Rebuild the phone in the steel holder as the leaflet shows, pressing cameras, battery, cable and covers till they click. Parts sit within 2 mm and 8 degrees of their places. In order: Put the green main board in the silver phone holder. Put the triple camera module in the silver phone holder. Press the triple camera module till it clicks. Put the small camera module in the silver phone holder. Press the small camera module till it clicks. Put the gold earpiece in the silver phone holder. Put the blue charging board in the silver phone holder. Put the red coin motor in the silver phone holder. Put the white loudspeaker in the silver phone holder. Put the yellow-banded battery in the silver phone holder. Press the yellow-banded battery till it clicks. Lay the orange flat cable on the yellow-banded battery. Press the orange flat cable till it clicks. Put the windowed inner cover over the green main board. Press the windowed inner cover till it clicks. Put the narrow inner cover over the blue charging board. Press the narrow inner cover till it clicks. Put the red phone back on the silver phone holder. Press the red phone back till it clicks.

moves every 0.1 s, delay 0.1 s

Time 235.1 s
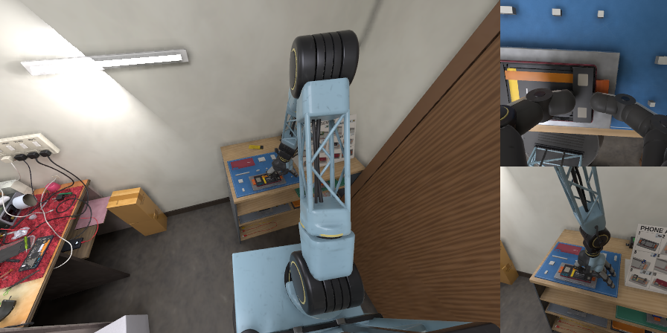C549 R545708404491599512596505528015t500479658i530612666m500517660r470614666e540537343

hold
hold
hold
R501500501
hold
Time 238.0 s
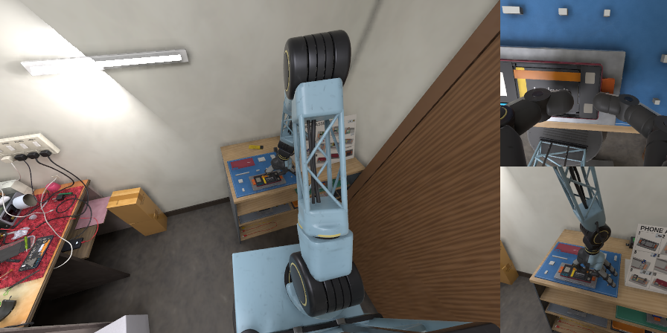C549 R542707403492600506596506528020t500477658i530624657m500521661r470624657e534537343

R496506499
R500507499499500499500
R500506500
R499506500
R499507500
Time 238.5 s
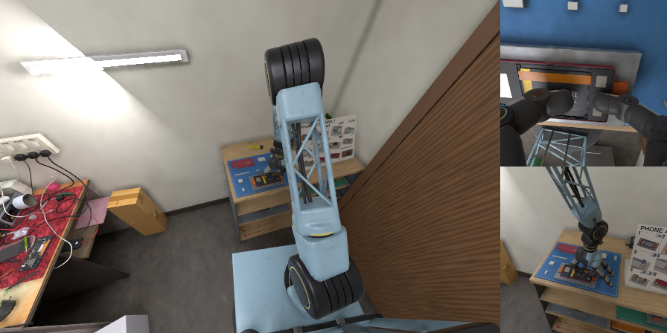C549 R540709403494600498596506528020t500477658i530624657m500520659r470624657e527541346

R499508500
R498509500m500502503
R498509500m500503505
hold
R498506499m500504507
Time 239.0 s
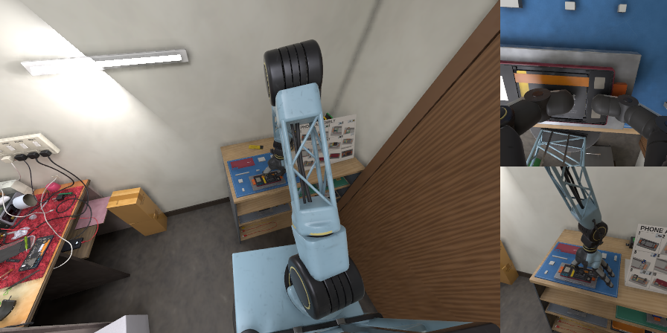C549 R540710403495600498596505528018t500477658i530624657m500519656r470624657e526542347

R498502499
R498499499m500505508
R498496500m500506507
R499496500m500505506
R499496500
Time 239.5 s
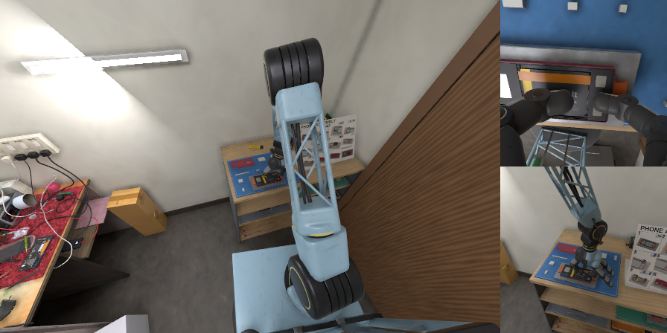C549 R540708403495600498596505528021t500477658i530624657m500521662r470624657e526540345

R500497500m500503502
R500498500m500502500
Rm500498497
Rm500497496
hold
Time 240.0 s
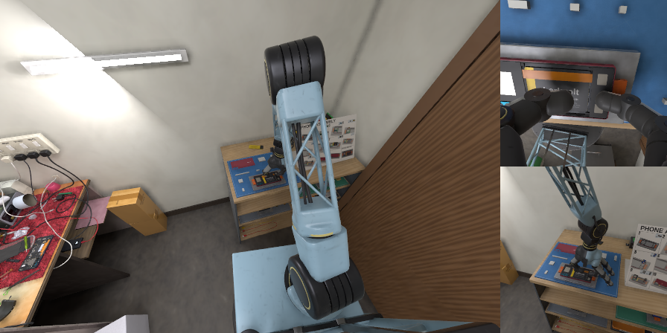C549 R540707402494600498596506528023t500477658i530624657m500523663r470624657e527540344

Rm500498498
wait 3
R509500503t500497500m500503500
R518500505500499500500
R523500506
R521501505499499500500
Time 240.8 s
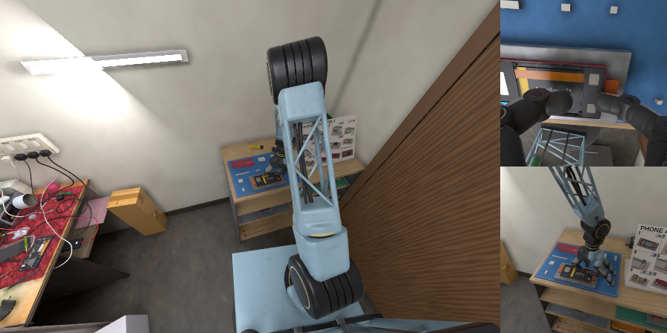C549 R543707404494600498596506529024t500475658i530624657m500522660r470624657e529540345

R512505503
R505509502
R500507500
hold
hold
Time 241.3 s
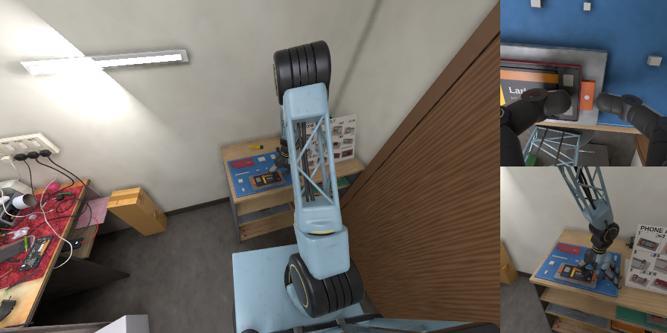C549 R549710405494600497595506530026t500474657i530624657m500523660r470625657e532543349

R499502500500501500500
R499503500
R500504500
R500505500t500499502
R500507500
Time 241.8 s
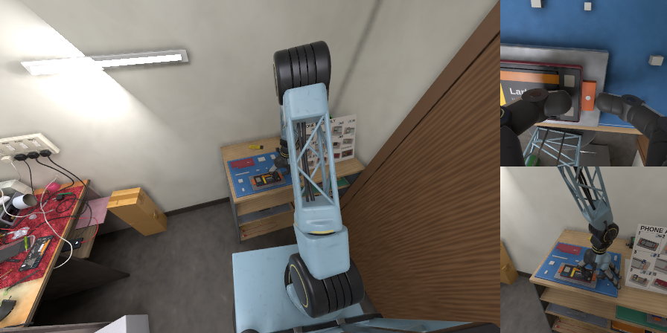C549 R548710405494600497595507529025t500475656i530624657m500523660r470625657e532543349

R500508500
R501509500t500498504
R501511500t500497505
R501512500t500497506
R501512500500501499500
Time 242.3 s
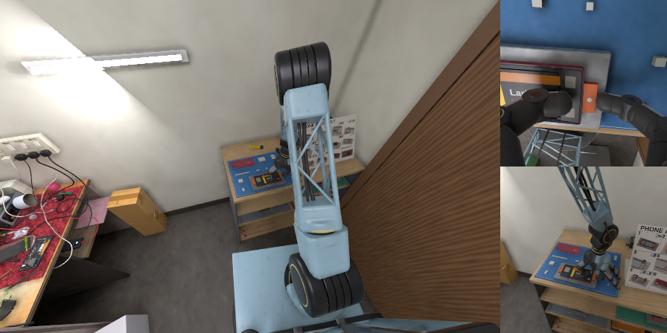C549 R548711406493600497595507529025t500476654i530624657m500524660r470625657e533543350

Rt500496508
R501511500500502499500
R500510500
R500506500t500495509
R500502500
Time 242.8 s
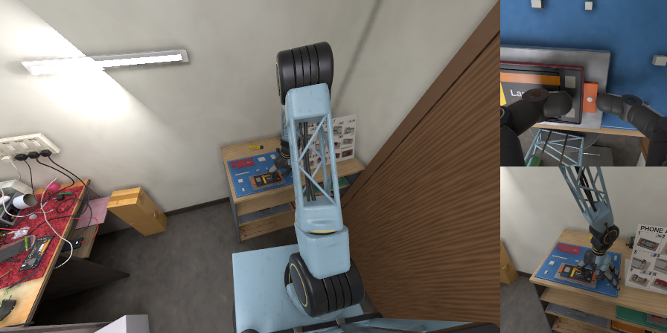C549 R548711405492600497596508528025t500476655i530624657m500524660r470625657e534543350

R500498500t500494509
R500496500t500493508
R500495500500499499500t500493506
R500496500t500494503
R500498500500499499500
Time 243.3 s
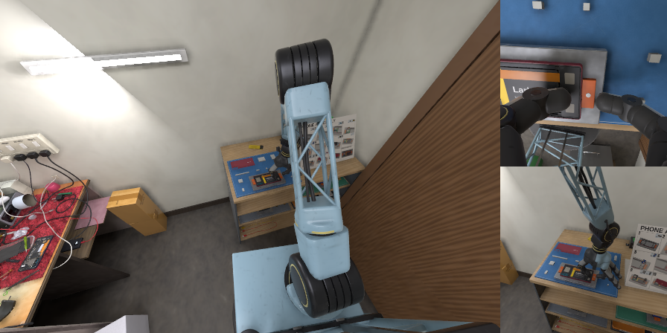C549 R548708405493600497596507528028t500473663i530624657m500524660r470625657e533542348

Rt500502496
Rt500504495
Rt500504495
hold
Rt500501498
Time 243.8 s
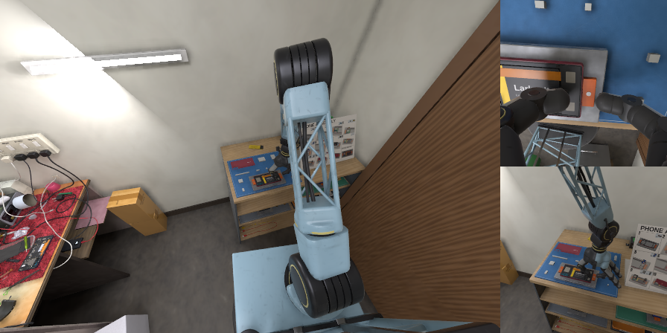C549 R548708405494600497596507529027t500474659i530624657m500524660r470625657e532541347

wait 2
R500496500
R500492500t500498500m500502500
R500485500t500495500m500505500
R499482500500499500500t500491500m500509500
R491485504502493500500t500489502m500511502
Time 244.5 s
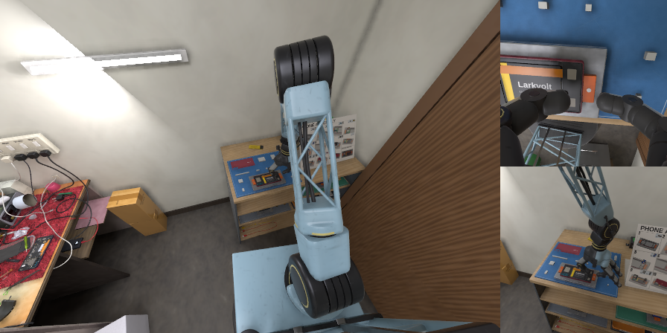C549 R548703405494600497596507529032t500471658i530625657m500527660r470625657e531538343

R482492509503486501500t500488507m500512507
R469497516505476502500t500492507m500508508
R459499521507468503500
R454499522507464504500m500501502
R453500523507464505500
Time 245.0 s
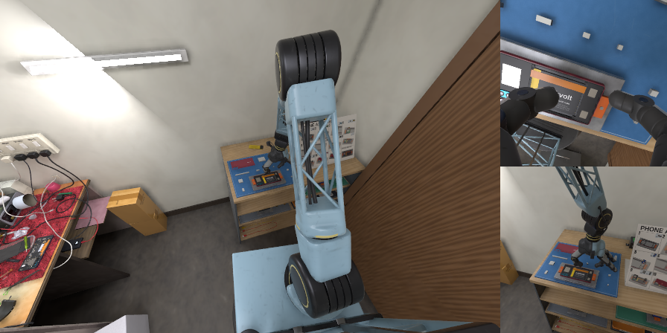C549 R536700411491600502581506559057t500459664i530625657m500540668r470625657e532537342

R454500524506464506500
R454500524506464507500
R454500524504464508500t500499500
R455500524503464509500
R454501525502464509500
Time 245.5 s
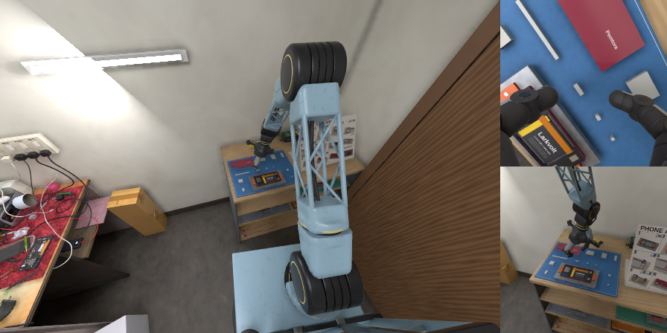C549 R511700423479598502526504596058t500459666i530625657m500540668r470625657e538542349

R456502524501465509500
R465505519501473508500
R478510512500483506500
R490515506500492503500
R497518502
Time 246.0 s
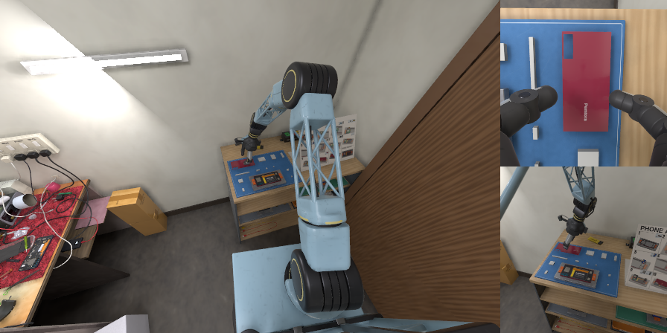C549 R491702433468594489473502596059t500458666i530625657m500540668r470625657e542556362

R500515500
R501510499
R500505500
R500502500500500500500
hold
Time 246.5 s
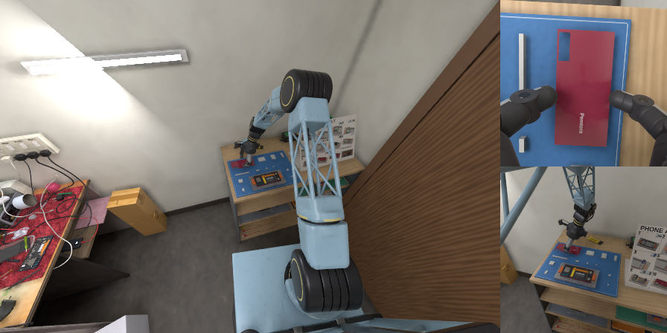C549 R490708433468594488471502596059t500458666i530625657m500540668r470625657e542561365

hold
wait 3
R500504500
R499508500
R499508500
R500504500
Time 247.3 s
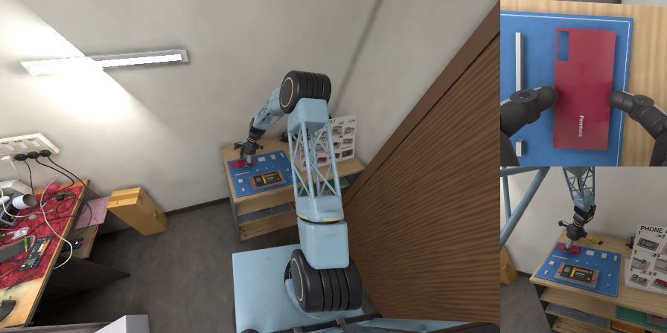C549 R490711433468594488471502596059t500458666i530625657m500540668r470625657e542562366

R500501500
Rt500502497m500499497
R500501500t500505492m500495492
hold
Rt500503495m500498497
Rt500501503i500498502m500496501r500498502
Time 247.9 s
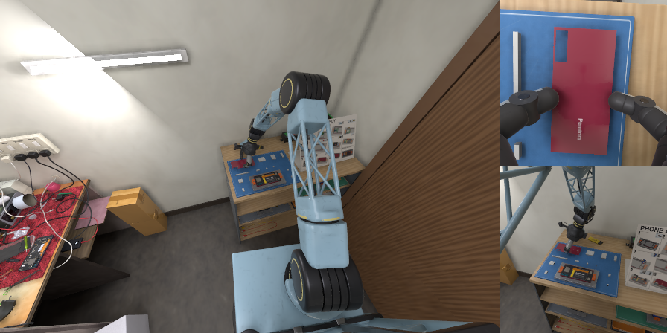C549 R490711434468594488471502596056t500460661i530625657m500539663r470625657e542563367

Rt500500505i500494505m500495502r500495505
Ri500493506r500494505
Ri500493506
Rt500503501i500494505
Rt500504498m500496498
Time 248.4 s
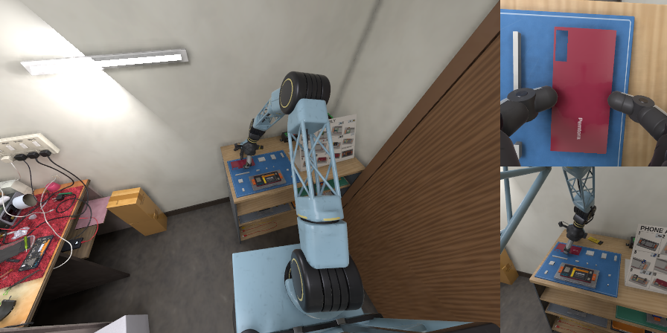C549 R490711434468594488471502596057t500458665i530618662m500538665r470616664e542563367

hold
hold
R500498500
R500496500
R500492500
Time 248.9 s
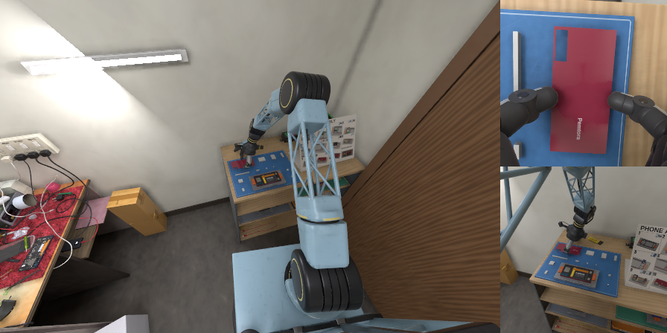C549 R490711434468594488471502596056t500459664i530614666m500538664r470614666e542563367

R500488500
R500480500
R501475498
R507476493
R516483487
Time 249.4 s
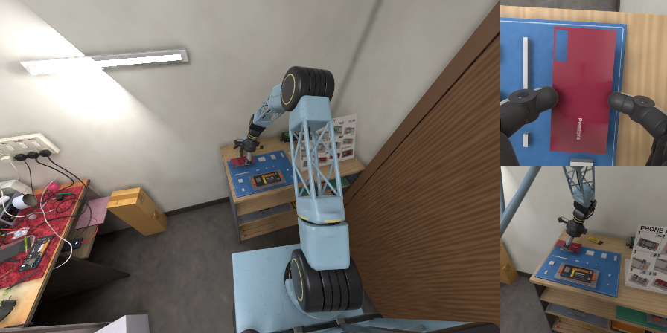C549 R490702433468594488471502596056t500459664i530614666m500538664r470614666e543556362

R527491478
R534497470e519480484
R538500466e521481484
R538500467e522482484
R538500467e522484483
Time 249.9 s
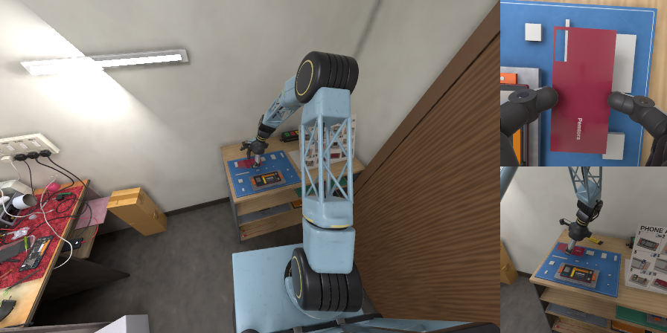C549 R504699421468594489471501596056t500459664i530614666m500538664r470614666e551547355

R539500466e521485483
R539500466
R537500468
R529503475
R519505484
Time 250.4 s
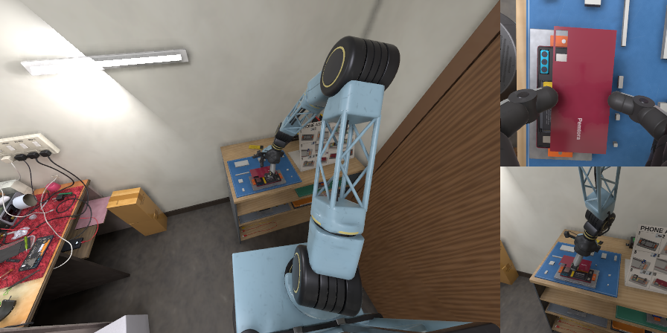C549 R526699403467594489471501596056t500459664i530614666m500538664r470614666e565539345

R509511493
R502516498
R500515500
R500510500
R500505500
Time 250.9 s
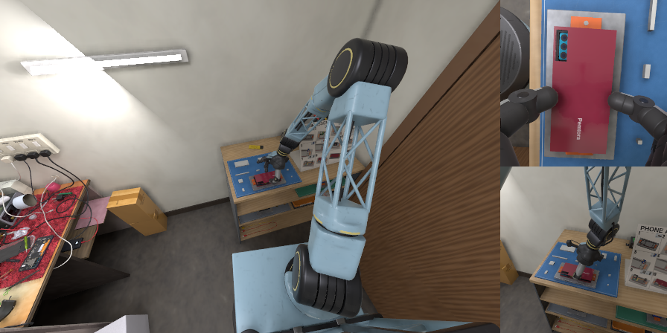C549 R530705400467594488471502596056t500459664i530614666m500538664r470614666e567542348

hold
hold
hold
hold
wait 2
R499501500
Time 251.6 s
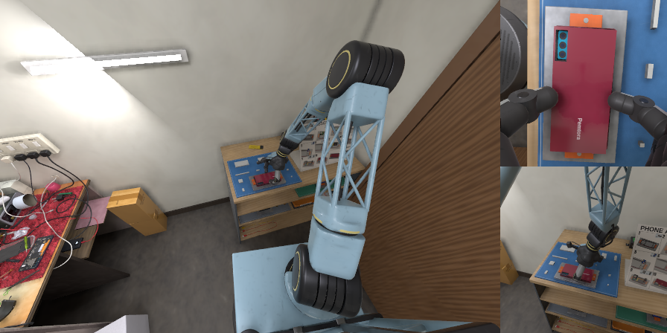C549 R530706400468594488471502596056t500459664i530614666m500538664r470614666e567542349

R498502500500499499500
R498502500
hold
hold
R500500500
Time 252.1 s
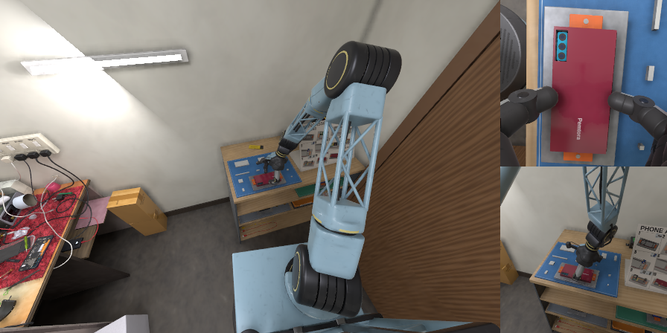C549 R529707400468594488470502595056t500459664i530614666m500538664r470614666e566542349

Rt500502499m500497499r500503498
Rt500501500m500499500r500501499
Rt500500501m500500501r500501500
Rt500499502m500501502r500499501
Rt500498502m500501502
Rt500499502m500502502
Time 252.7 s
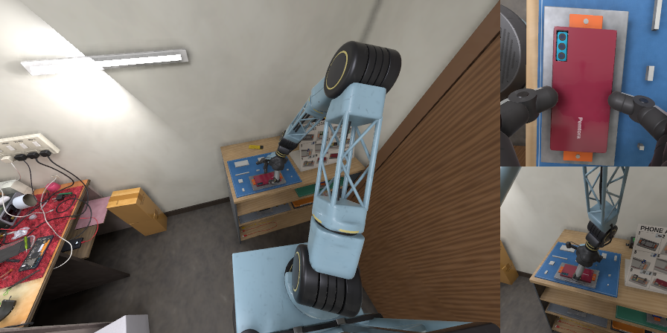C549 R529707400468594488470502595057t500459665i530614666m500539665r470615665e566542349

R500500500
R500496500
R500492499
R500493499t500498500i500502498m500500501r500502498
Rt500499500i500506495r500506495
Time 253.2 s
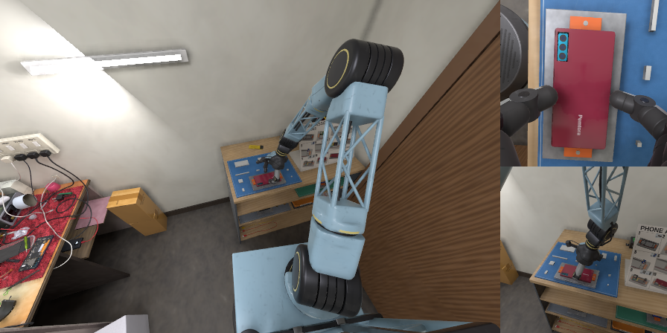C549 R529704400469594488470502595059t500458667i530614666m500541667r470614666e565541348

Rt500500499i500508493r500508493
Ri500508494r500508493
R500500500501500499500t500503496i500506495m500497497r500506495
R499502499502500494500t500506492m500494492
R497504498504501489500t500505493
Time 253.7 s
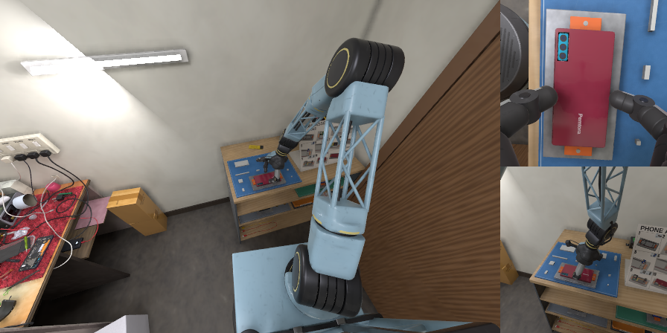C549 R529704400470595489470502595057t500459665i530624658m500539666r470624657e565541347

R495504498506501486500m500496495e459491494
R497504498506500485500t500501498e459492493
R498505499506500485500e458495494
R497505499505500486500t500501502m500497499e457497494
R497505499504500490500t500498503m500500501e468500497
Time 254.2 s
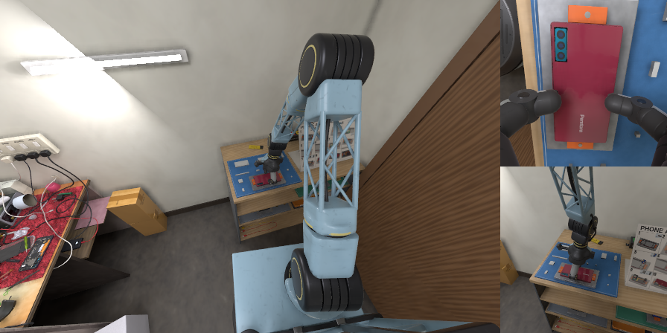C549 R529707399493600498471500596047t500463657i530625657m500534660r470625657e547537345

R498505500t500500502m500498500e484502500
R500504500t500501499m500501501e494502502
Rm500501500
R500502501t500501499
R501502501t500501499
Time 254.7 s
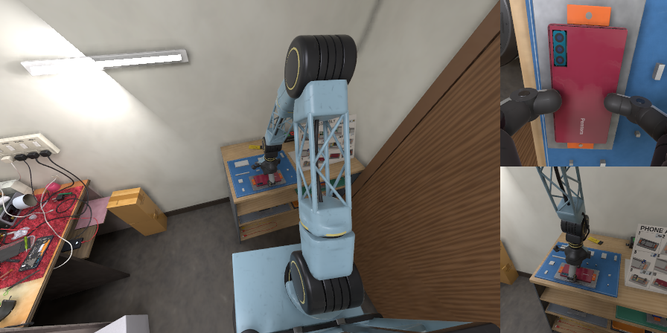C549 R528709399500600500471500596046t500464658i530625657m500533660r470625657e539537344

R501503501
R500504500t500501500
R500506500
R500508500
R500510500t500500502
R500511501t500502501i500498502m500497500r500499501
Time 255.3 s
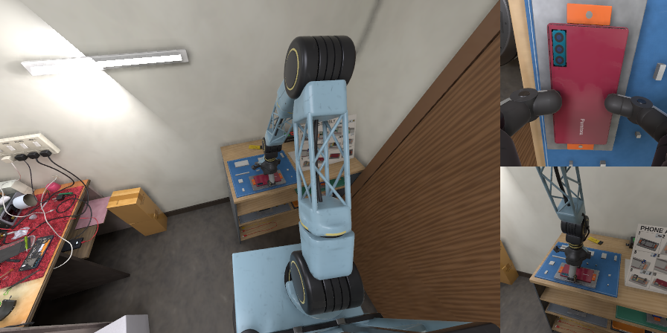C549 R528710399500600500471500596046t500464656i530625657m500533659r470625657e539538345

Rt500503501i500493506m500495500r500494505
R501511500t500502501m500496500r500492507
Ri500492506m500498501
R501509500t500501502i500494505r500495504
R501506500i500495504m500500502r500499500
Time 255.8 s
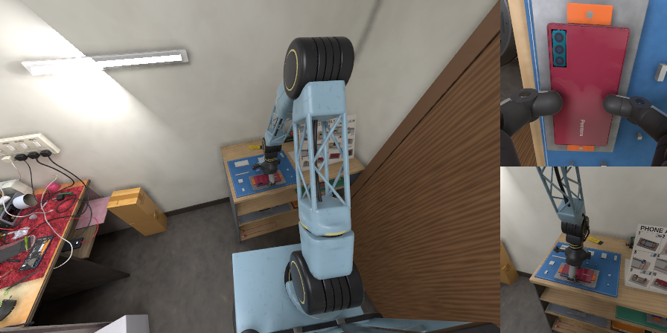C549 R529710399500600500471500596043t500465655i530617663m500531657r470618663e539539346

R501501500t500500503i500498501r500501499
R501497501i500503498m500501502r500501499
R501494501i500503497
R500493500t500499501i500510491m500502501r500507494
R499494500i500505496
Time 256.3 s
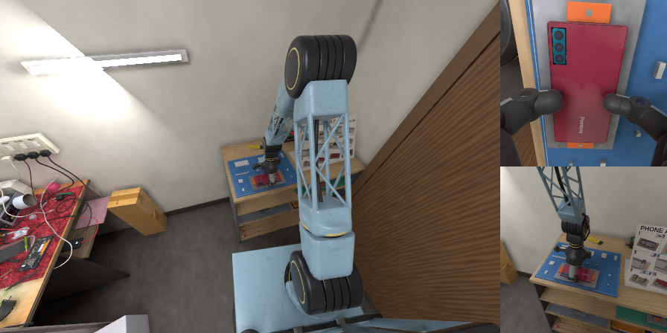C549 R529709399500600500471500596043t500465657i530618663m500532659r470617663e539537344

R499497500i500506495
Ri500505496
Ri500504496
Rr500501499
hold
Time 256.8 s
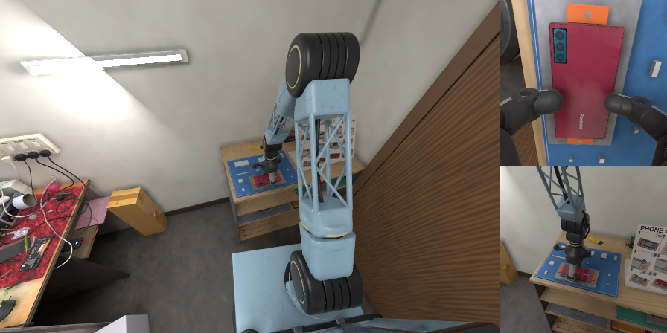C549 R529707399500600501471499596045t500465658i530622659m500533660r470624658e539536343

hold
hold
hold
R500492498502500500500t500498502m500502502
R501482495505500501500t500494507m500506507
R501469492509500502500t500491512m500509512
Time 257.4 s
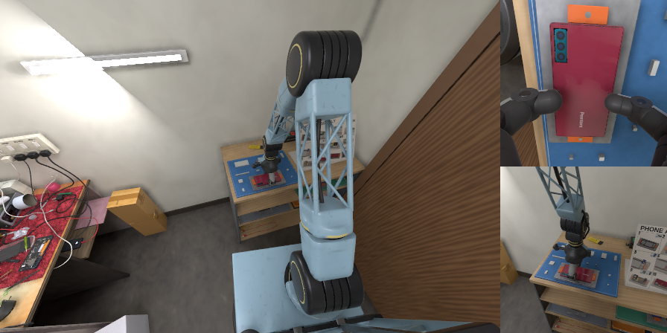C549 R529704398499600504471496596050t500463660i530624657m500536662r470625657e540533339

R502461490511500502500t500489514m500509514
R502457489512500502500m500506510
R502457489512500502500t500496506
R502458489512500502500
R501460490511500501500
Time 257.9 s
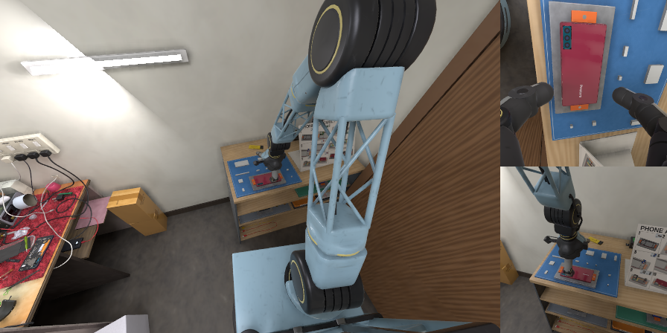C549 R529682393495597525472474592071t500451675i530624657m500546677r470625657e544518314

R501468492508500501500
R500479495505500501500
R501491498
R500497500501500500500
hold
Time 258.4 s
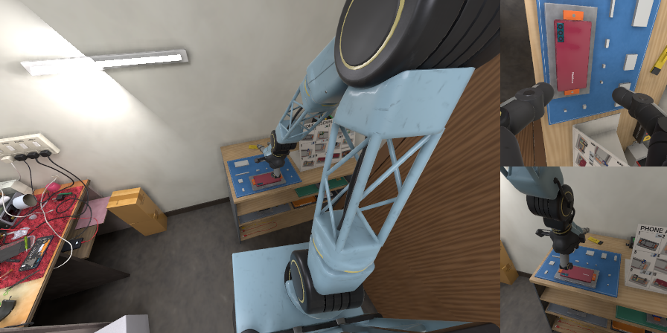C549 R530672391494594534472466590070t500452675i530624657m500545677r470625657e546513301

hold
hold
hold
hold
hold
